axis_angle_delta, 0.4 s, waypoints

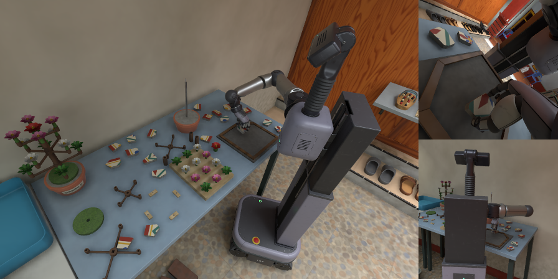R 304 -203 50, 2 0 -100, -91 41 -1, 30, tips 13 11 104, 12 70 105, 5 38 53, -9 36 47. Base. Camera 282 779 867, 15 -70 -69, -97 -26 5

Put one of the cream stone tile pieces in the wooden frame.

position: -1.0 0.6 -0.5; gripper: 1.5; thumb: 0.1 1.5 -0.3; index: 0.1 -1.4 -0.2; middle: 0.0 0.0 0.0; ring: 0.0 0.0 0.0
base: 0.0 0.0 0.0
